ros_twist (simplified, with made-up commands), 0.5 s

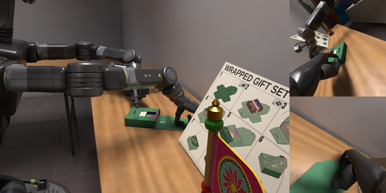R 721 -325 757, -3 1 -100, 95 -32 -3, 22, tips 17 21 106, 17 73 107, 6 44 74, -10 41 66, -21 39 60. L 579 -107 787, -1 -21 -98, 5 98 -21, 0, tips 33 -78 95, 29 -110 121, 6 -40 64, -10 -38 58, -22 -37 55. Base. Camera 299 -1102 1211, 28 89 -35, 95 -31 -2

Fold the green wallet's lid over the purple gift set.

right_twist: {linear: {x: -0.012, y: 0.009, z: 0.006}, angular: {x: -0.03, y: -0.12, z: 0.00}}
right_gripper: {position: 0.022}
right_thumb: {thumb_x: 0.000, thumb_y: 0.000, thumb_z: 0.000}
right_index: {index_x: 0.000, index_y: 0.000, index_z: 0.000}
right_middle: {middle_x: 0.000, middle_y: 0.000, middle_z: 0.000}
right_ring: {ring_x: 0.000, ring_y: 0.000, ring_z: 0.000}
right_little: {little_x: 0.000, little_y: 0.000, little_z: 0.000}
left_twist: {linear: {x: 0.000, y: 0.000, z: 0.000}, angular: {x: 0.00, y: 0.00, z: 0.00}}
left_gripper: {position: 0.000}
left_thumb: {thumb_x: 0.000, thumb_y: 0.000, thumb_z: 0.000}
left_index: {index_x: -0.001, index_y: 0.000, index_z: -0.002}
left_middle: {middle_x: 0.000, middle_y: 0.000, middle_z: 0.000}
left_ring: {ring_x: 0.000, ring_y: 0.000, ring_z: 0.000}
left_little: {little_x: 0.000, little_y: 0.000, little_z: 0.000}
cmd_vel: {linear: {x: 0.000, y: 0.000}, angular: {z: 0.000}}
